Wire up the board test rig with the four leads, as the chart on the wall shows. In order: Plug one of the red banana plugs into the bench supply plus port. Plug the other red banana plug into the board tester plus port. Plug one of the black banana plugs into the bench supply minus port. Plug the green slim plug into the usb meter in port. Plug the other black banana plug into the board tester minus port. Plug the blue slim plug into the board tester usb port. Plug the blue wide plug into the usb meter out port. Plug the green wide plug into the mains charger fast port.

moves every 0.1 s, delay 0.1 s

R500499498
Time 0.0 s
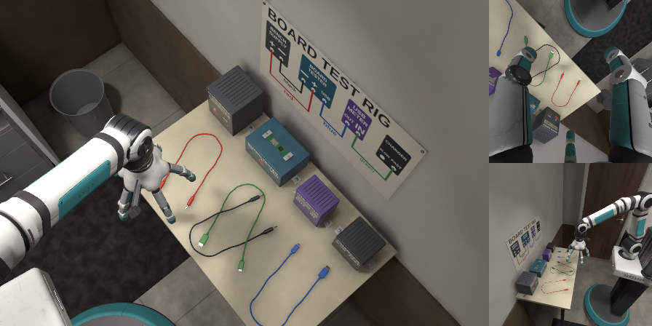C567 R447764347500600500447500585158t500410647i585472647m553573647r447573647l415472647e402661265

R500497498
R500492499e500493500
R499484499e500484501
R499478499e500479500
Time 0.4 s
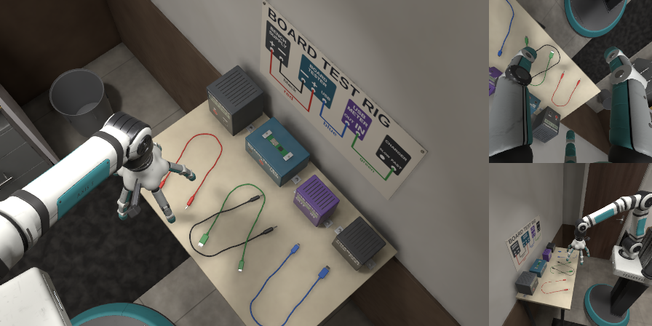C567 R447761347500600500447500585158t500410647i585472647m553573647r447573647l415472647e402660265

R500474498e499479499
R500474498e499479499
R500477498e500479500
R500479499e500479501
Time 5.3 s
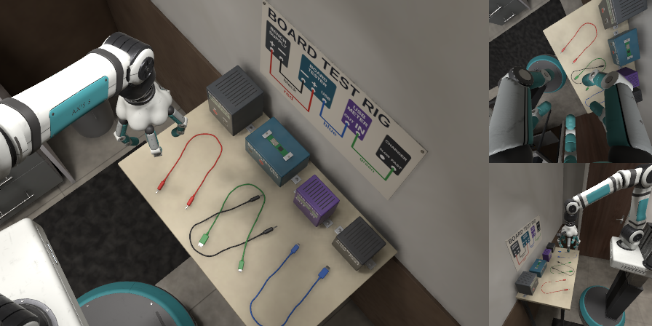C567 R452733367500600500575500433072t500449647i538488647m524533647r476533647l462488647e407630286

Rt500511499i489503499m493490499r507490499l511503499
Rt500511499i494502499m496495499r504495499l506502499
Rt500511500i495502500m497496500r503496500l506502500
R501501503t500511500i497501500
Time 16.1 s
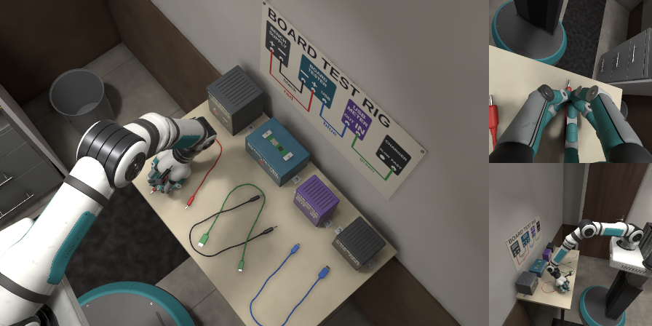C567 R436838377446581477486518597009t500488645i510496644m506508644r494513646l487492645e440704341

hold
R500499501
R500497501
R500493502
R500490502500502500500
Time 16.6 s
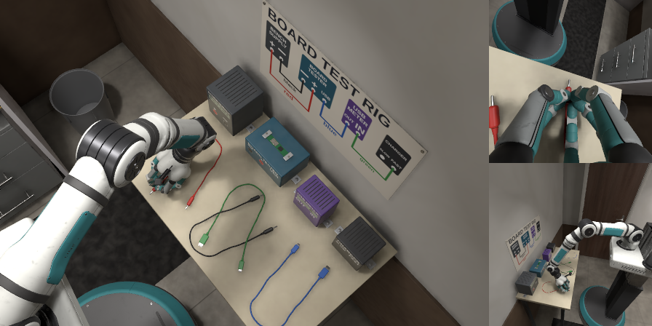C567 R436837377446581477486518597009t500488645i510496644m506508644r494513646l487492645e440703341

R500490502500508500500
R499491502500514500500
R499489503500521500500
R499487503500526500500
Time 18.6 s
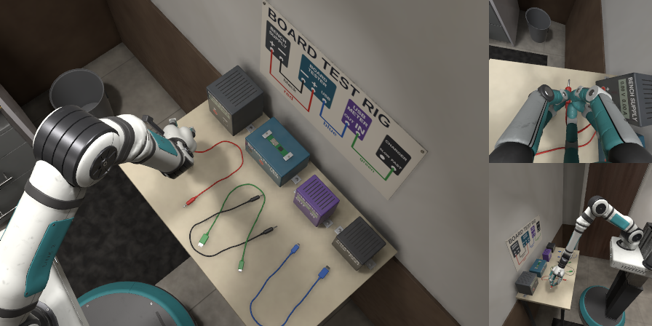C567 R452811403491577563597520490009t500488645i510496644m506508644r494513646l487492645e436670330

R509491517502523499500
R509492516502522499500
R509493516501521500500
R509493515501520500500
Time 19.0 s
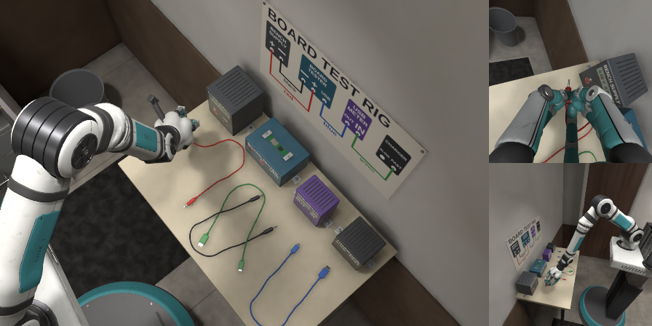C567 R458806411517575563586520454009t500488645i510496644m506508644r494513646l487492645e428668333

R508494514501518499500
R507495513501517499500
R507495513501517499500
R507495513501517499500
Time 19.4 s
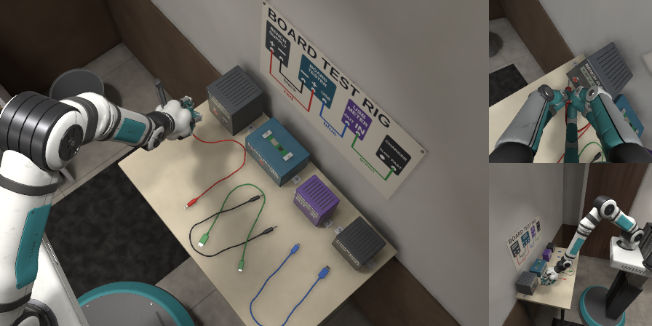C567 R461804416531575559573520435009t500488645i510496644m506508644r494513646l487492645e423668335

R508495514501516499500
R511496515500516500500
R513497518500516500500
R515498519500515499500
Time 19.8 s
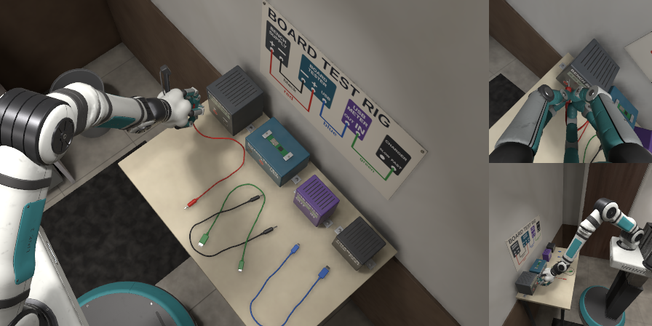C567 R465801421545574551556521420009t500488645i510496644m506508644r494513646l487492645e419670338

R517502519500510499500
R518505518500505500500
R517506515
R512504510
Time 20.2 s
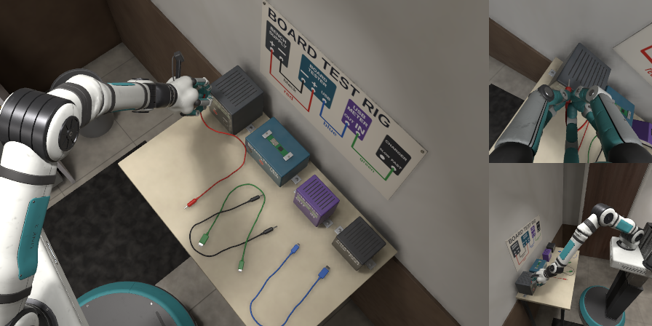C567 R472801428553573543543520412009t500488645i510496644m506508644r494513646l487492645e420677341

R506502506
hold
hold
R500501501
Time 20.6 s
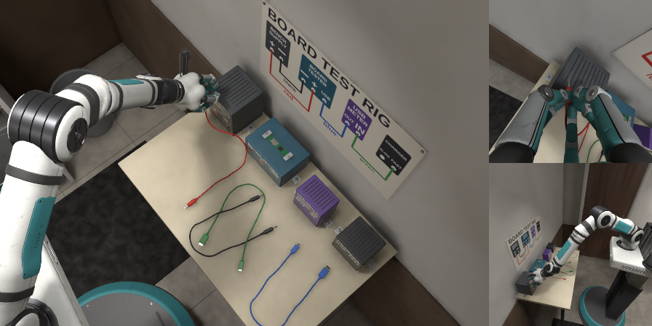C567 R475802431553573543543521412009t500488645i510496644m506508644r494513646l487492645e421679342

R501500502
R504499505
R507499507
R509502508
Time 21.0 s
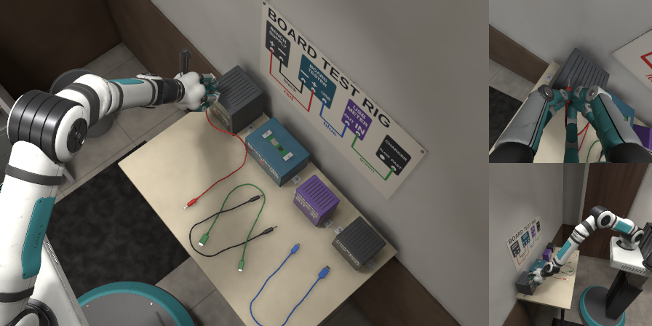C567 R476801431553573543543521412009t500488645i510496644m506508644r494513646l487492645e422679342

R508505507
R505508505
R502508503
R500506503
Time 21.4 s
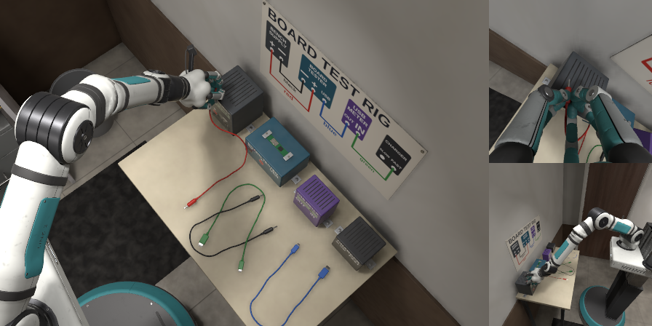C567 R479803434553573543543521412009t500488645i510496644m506508644r494513646l487492645e423683343

R500504502
R500504501i497501499m498498499r501493497l504505497
R500503501m498497498r501492496
R500501501l504505497
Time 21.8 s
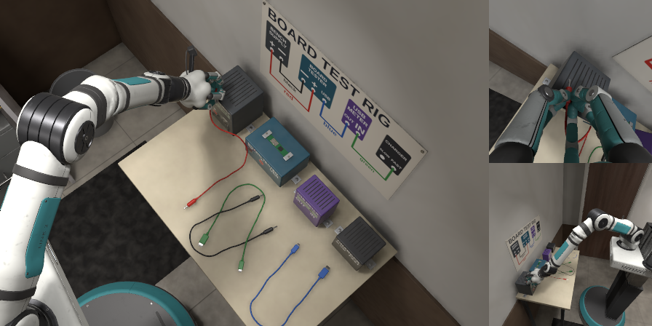C567 R479803434553573543543521412009t500488644i511496644m506509644r495513646l487492645e423683343

R498499499
R495498497t500501500i499501500m499499500r500494498l502504499
R493498495
R492501495i498501499l503505498
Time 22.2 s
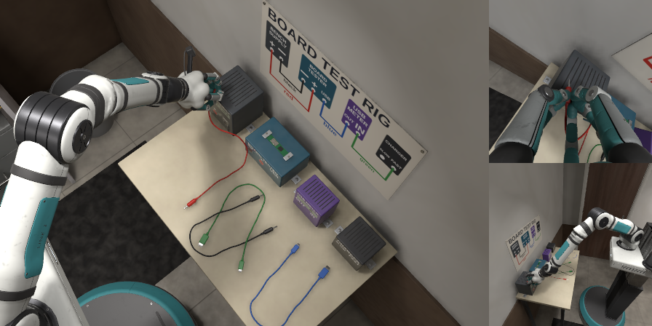C567 R477802432553573543543521412009t500488645i511496645m507509645r494513646l486492646e422681343

R493502497l504505497
R497502499t500502499i497501498m498498498r502493497l505505497
hold
hold
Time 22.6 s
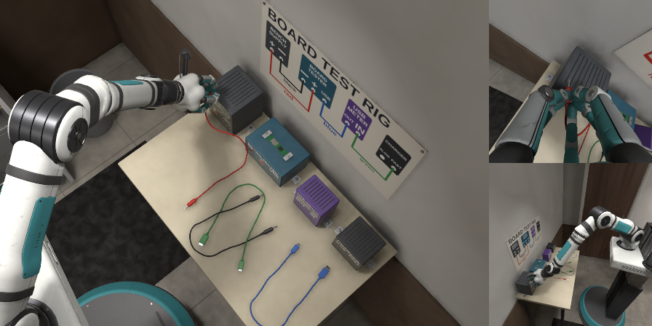C567 R475803431553573543543521412009t500488645i510496644m506509644r494513646l486492646e421680342

Rm498497499
Ri497501499
Rl505505497
R500503502501500499500t500503499i496502498m498497498r502492496
R500506502l506505497
R500507500503500496500
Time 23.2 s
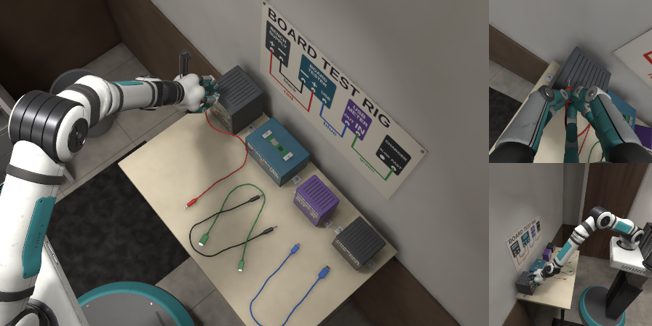C567 R475803431553572544543521412008t500488645i510496645m506508645r494513646l486492646e421680343

R500507500505500493500i496502498m498497498
R499509499507500491500t500502499i497501499m499498499r501493497l505505497
R499510499508500489500t500499500i501500500m501501500r499496499l501504499
R499511500509500489500t500494501i507498502m504506502r495502501l495502501
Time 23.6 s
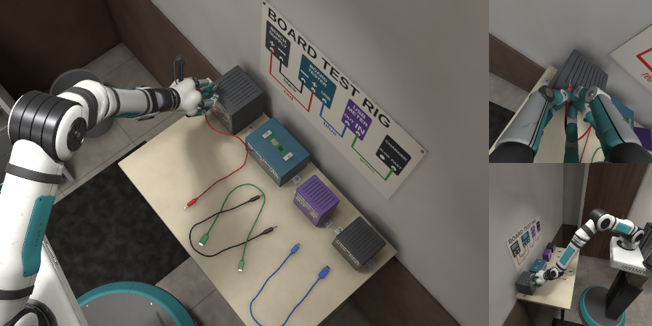C567 R475804431562560551546524415009t500488645i511496645m507509645r495513646l487492646e420684345

R499512500509500489500t500493502i507498502m504507502r494502501l494502501
R500512500508500490500t500493501r493502501l494502501
R499508501507500491500i503499500
R499506500505500494500t500499500i502500500m501502500r499501500l499500500
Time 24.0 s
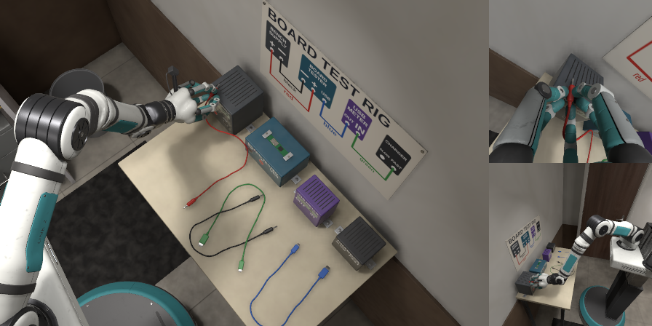C567 R475807430570543557550528418022t500480646i518494647m511514646r489515647l481495647e418691348

Rt500501500m500502500l501500500
R500503501m499502500
R500503501
hold
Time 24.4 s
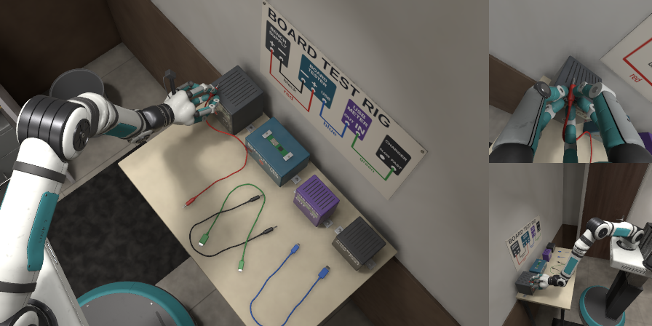C567 R474807430571540558551528419023t500480647i519494647m512515646r489516646l482495647e418693348

Rm499502500l501500500
Rt500504500m497498500r502497500l504501500
Rt500505500m497497500r503496500l505501500
Rt500506500r503496500l506501500
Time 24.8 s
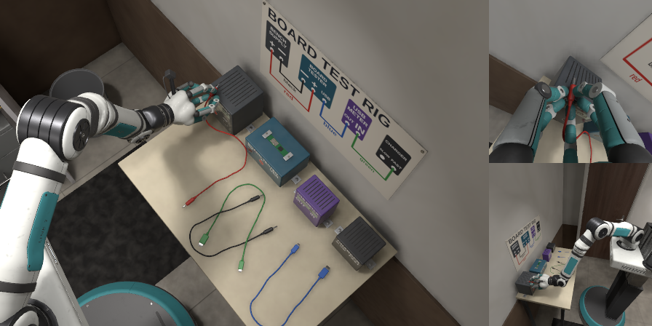C567 R474807430571540558551528419021t500481647i519494647m512515647r490515647l484495647e418693348

Rt500506499m496496500r503496500
Rt500506497i494502497m496495497r503495497l506502497
Rt500513493i484505492m490488492r508488492l515505491
Rt500518489i477507487m486483486r512483486l522507485
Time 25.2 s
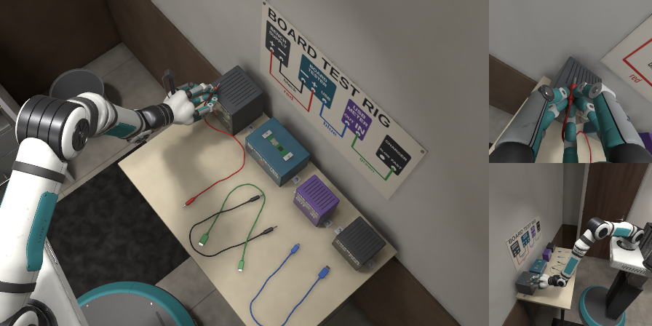C567 R474807431571540558551529419009t500486647i515495645m508509645r494509645l489496646e418693348

Rt500517490i479507487m487484486r512484487l522507485
hold
Rm488485487r510485488
Rl520506486
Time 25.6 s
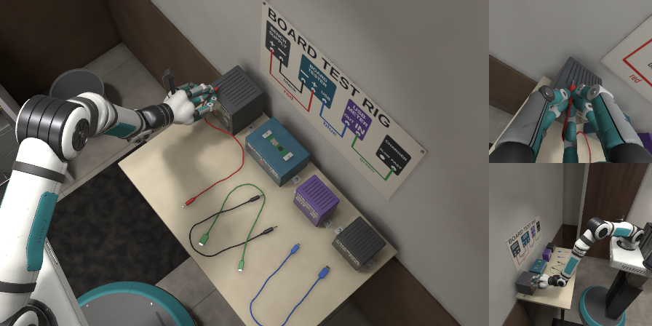C567 R474807431571540559551529419006t500487646i514495645m508508645r495507644l490497645e418693348

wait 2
R501504500
R500502498
R497499496
R492499493
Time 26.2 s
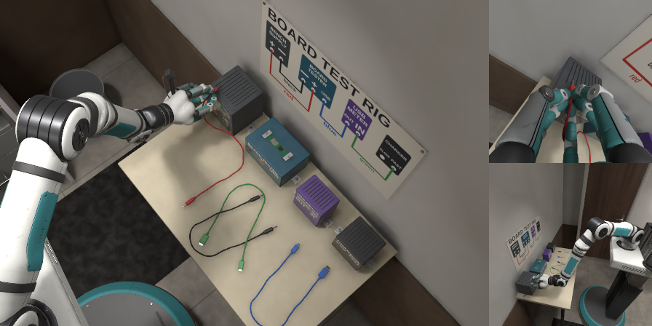C567 R474807430571540558551528419006t500487646i514495645m508508645r496507643l490497645e417692348

R486500490t500513492i483505490m489488490r508488491l517506489
R483509488t500511494i486504492m491491492r506491494l514504491
R483519488500500499500
R488530491501500498500
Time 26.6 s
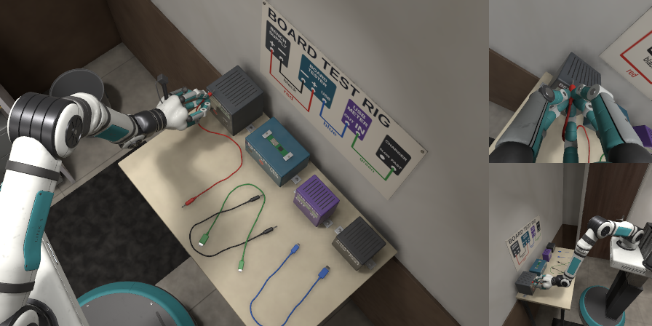C567 R468808425571540558551528419006t500487646i514495645m508508645r496508644l490497646e414692349

R495537496502500498500t500512493i485505491m490489491r507489492l515505490
R499539500502500498500t500511494i486505492m491490492r506490493l514505491
R500540501502500497500
R501534502
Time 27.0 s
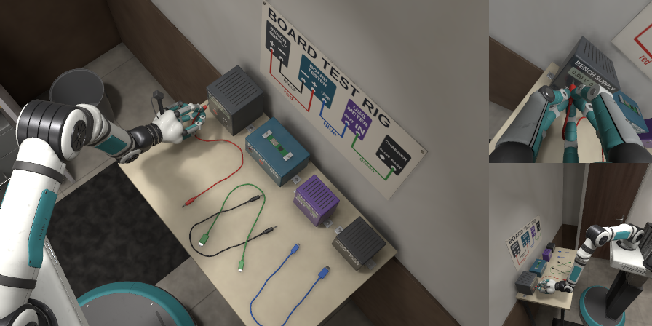C567 R466823423572536559552529419006t500487646i514495645m508508645r496508644l490497646e413708352

R502523503501500499500t500512493i485505491m490489491r507489492l515505490
R504512504
R504508504t500511494i486504492m491490492r506490493l514504491
R504504504
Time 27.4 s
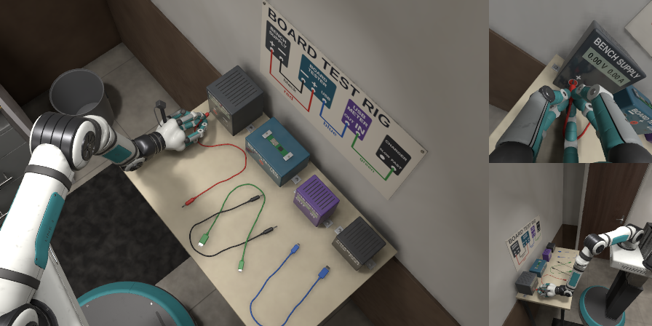C567 R467832424573534559552529420006t500487646i514495645m508508645r496508644l490497646e414716352

hold
R501501502
Ri487504493r506491494
Rm491491493
hold
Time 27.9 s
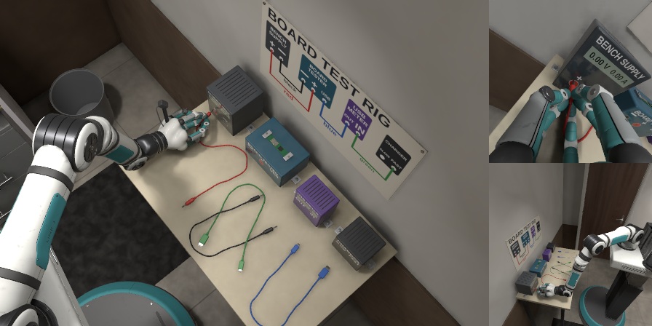C567 R467832424573534560552529420006t500487647i514495645m508508645r496508644l490497646e414716352

hold
R499504501500504499500t500510494m492491493r505491494l513504492
R497508499502510497500
R497508500502510497500i488504493
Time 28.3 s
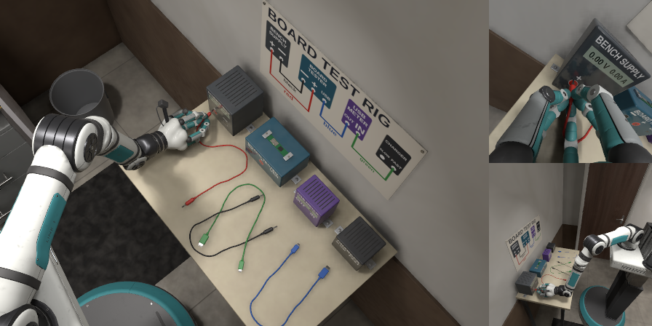C567 R467833424576533556549529418007t500487647i514496646m508509646r495508644l490497646e412720353

R500504502i487504493
R503501503i488504493
R504502503
R504502504
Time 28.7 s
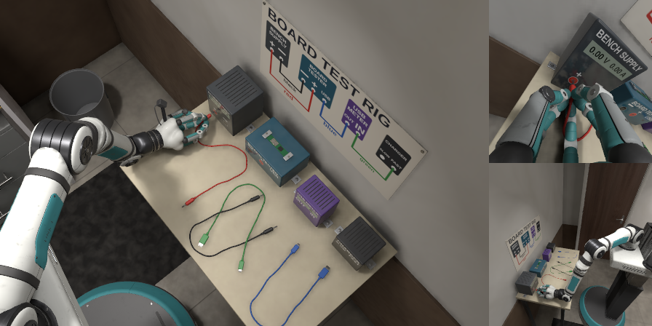C567 R467834424580531552544529415007t500487646i514496646m508509646r495508644l490497646e411722353

R505501506
R506501506t500511494i486504492m491489492r507490493l515504491
Rt500512493i484504491m490487490r508487491l517505489
Rt500514492i482505489m489485488r510485489l520505487
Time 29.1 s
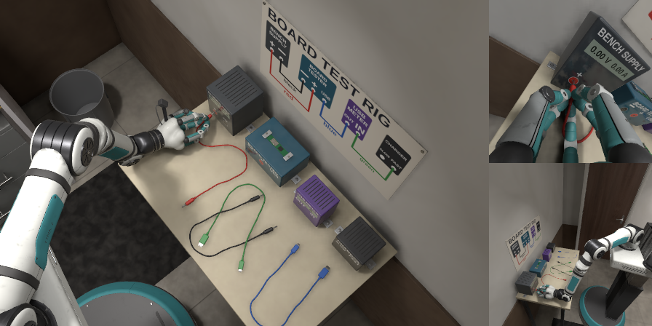C567 R468834424580531552544529415007t500488646i514496645m507509646r494508644l489498646e411723353

Rr510486489
Rm489486489r509486490l519505488
Rt500513492i483505490m489487489r508487491l518505488
R502500503
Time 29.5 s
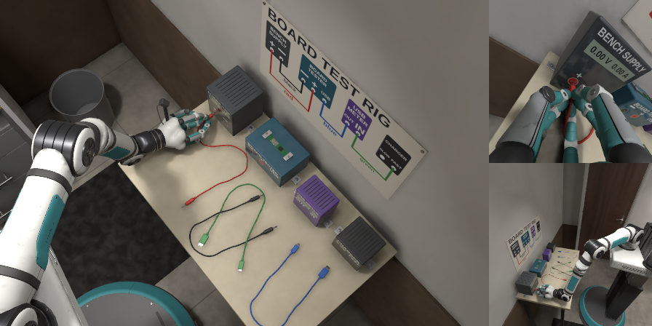C567 R468834425580531552544529415006t500488646i514496645m507509645r495508644l490497646e411723353

R500500502
R499499502i484505491m490487490l517505489
R500498502
R500498503t500511494i486504492m491489492r506490493l515504491
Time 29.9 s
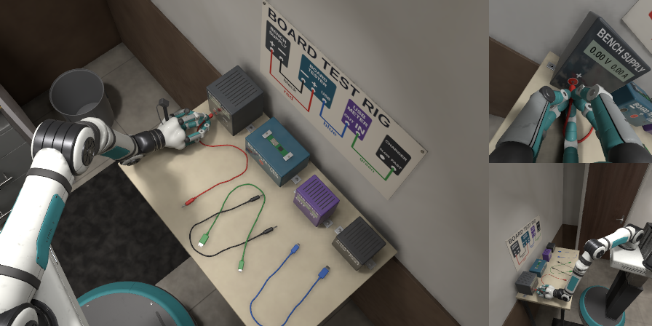C567 R468834425580531552544529415006t500488646i513496646m507509646r495508644l490497646e411722353

R499500504t500512493i485504491m490488491r507488492l516504490
R499502504i486504491r507489492
R500504502t500512493m491489491r507489493l515505490
R502504501t500511494i487504492l515504491
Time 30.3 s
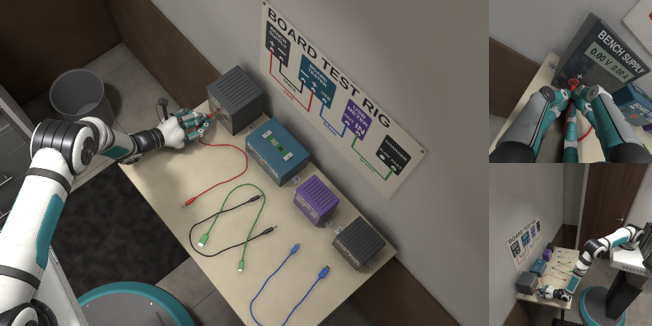C567 R468834425580531552544529415006t500487647i513496646m507509646r495508644l490497646e411723353

R502503500t500509495i489503494m493491494r505492495l512504493
R503502500t500508496i491502495m494493495r504493496l511503494
R503501499t500508496m495494495r504494497l510503494
R503499500m494493495r504493496
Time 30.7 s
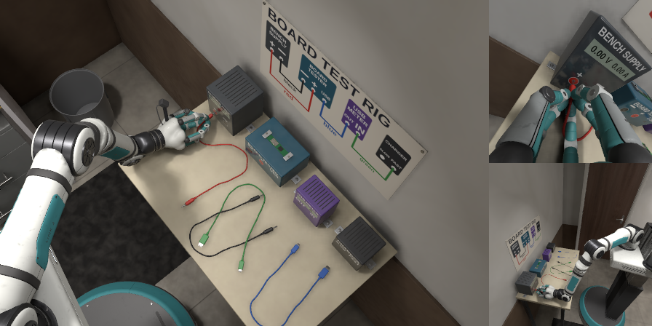C567 R468835424580531552544529415007t500487647i514496646m507509646r495508645l489497647e411723353

R502498501t500509495i490503495m494492494l511503493
R500498503m493492494r505492495l512503493
R499498504
R500500504
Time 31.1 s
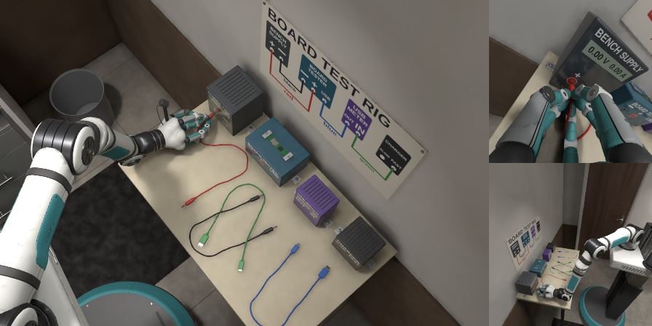C567 R468834424580531552544529415007t500487647i514496646m508509646r495508645l490497646e411721353

R501502504l511503494
R502503504i491503495r504493496
R503502504
R504501504t500508496i491502495m494493495l510503494
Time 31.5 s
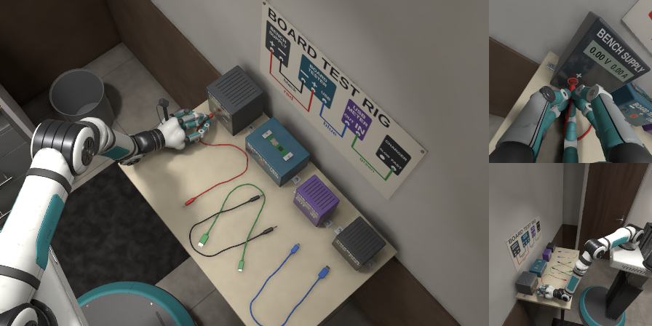C567 R468834425580531552544529415007t500487647i514496646m508509646r495508645l490497646e411722353

hold
hold
R505500506t500510495i489503494m492490493r506491494l513504492
R507501508t500517489i480506486m487483485r512483486l522506484
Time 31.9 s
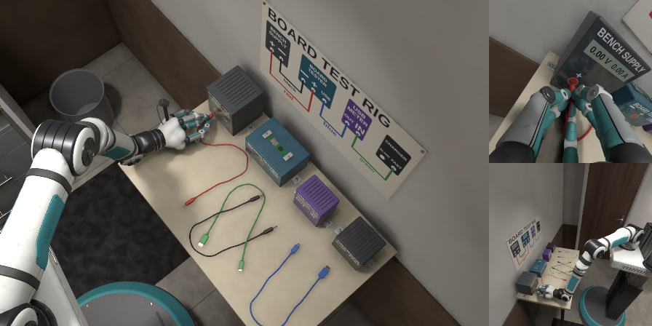C567 R468834425580531552544529415007t500487647i514496646m508509646r495508645l489497646e411723353

R509501509t500522485i472508479m482476477r516477479l530509476
R510501510
R512501511t500523484i470509477m482475476r516476478l531508475
R514502513t500524483i469509475m481474474r517475477l532508473
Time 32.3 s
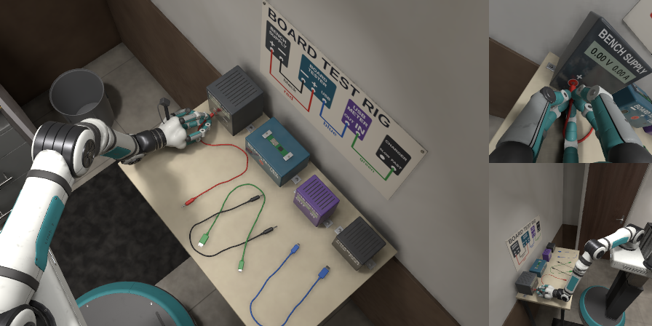C567 R469834426580531552544529415005t500489646i514497645m506509645r496508644l490498646e412724352

R516502515
R517502516
Ri468509475r517474476l532509472
R517501516t500524482m481473473l533509472
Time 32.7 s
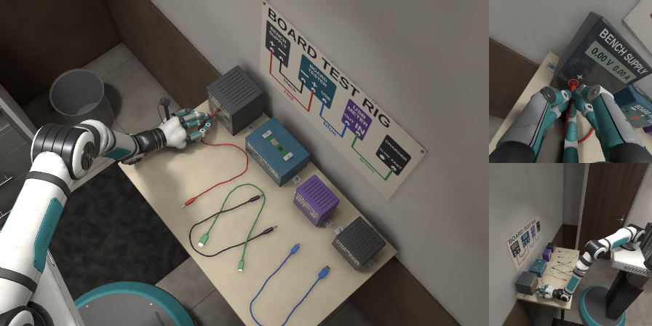C567 R469835426580530552544529415005t500489646i514497645m506509645r496508643l491499645e412725352

Rt500525482i467509474m480472472r518473475l533509471
hold
R517501515t500523484i469509477m482474475r516475478l531508474
R511501510t500519487i473507482m484478480r514479483l527507479
R505500505t500517489i476506485m486480484r512481486l524506483
R499500500t500515490i478506487m488483486r510483488l521505485
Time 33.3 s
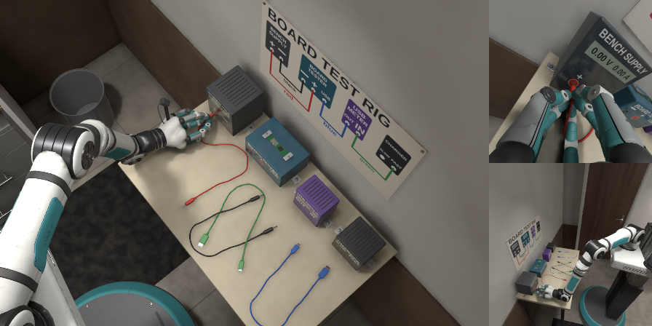C567 R469835425580530552544529415005t500489646i514497645m507509646r496508643l491498646e412724353

R495499496t500514491i480505488m489484487r509485490l519505487
R492500494t500513492i482505489m489486488r508487491l518505488
R491501493t500512493i484505491m490488490r505490494l516505490
R492501494t500512494i486504492m491489492r504491495l515504491
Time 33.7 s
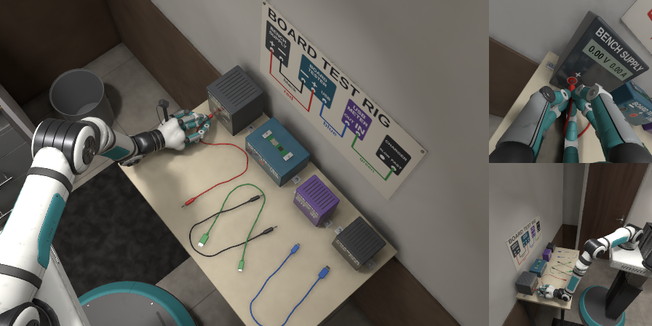C567 R467834423580531552544529415004t500488647i514496646m508509646r498506643l490497646e410721353

R496501498t500508496i491502495m494493495r501495498l510503494
R498502500t500507496i492502495m494494495r501496498l509502494
Rt500506497i493502497m495494496r500497499l508502496
Ri494501497m496495497r500498500l507502496
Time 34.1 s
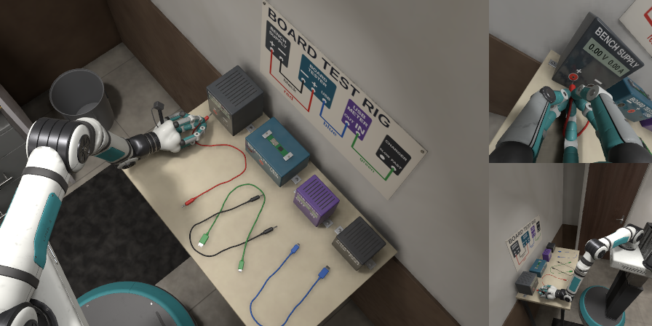C567 R465834422580531552544529415006t500487647i514496646m508510646r497506644l490497647e409721353

Rt500505498i495501498m496496497r500498500l506502497
Rr500499500
Ri496501498
R501502501500501500500m497497497l505501497
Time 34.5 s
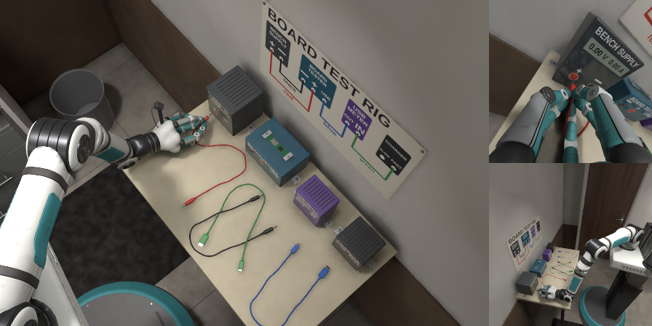C567 R465834422580531552544529415008t500487648i514496646m508510647r495508645l489497647e409721353

R504503504500505500500t500504498i497500499m497497498r500499500l505501498
R506505507500508500500m498498499l504501498
R505504507i498500499r499499500
R504502505500502500500t500503498
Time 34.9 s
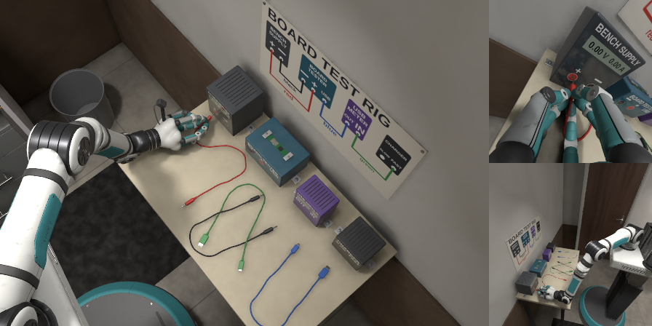C567 R467835424584531546537529412009t500487648i515496647m508511647r495509646l489497647e408724353

R504501504r499499500l503500498
R503502504
R504502504
R506501505t500504498i497500499m497496498r501498499l505501498
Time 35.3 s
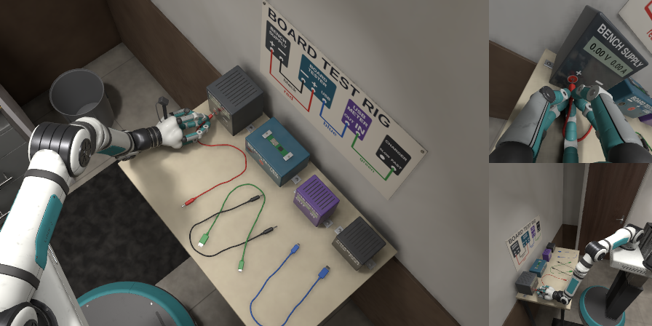C567 R468835425584531545537529412009t500487647i514496646m508511647r494509646l489497647e409725353

Rt500505498i495501498m497495497r502497498l506501497
Rt500505498m496495497r502496498l507502497
R504501505
Rm497495497l506501497
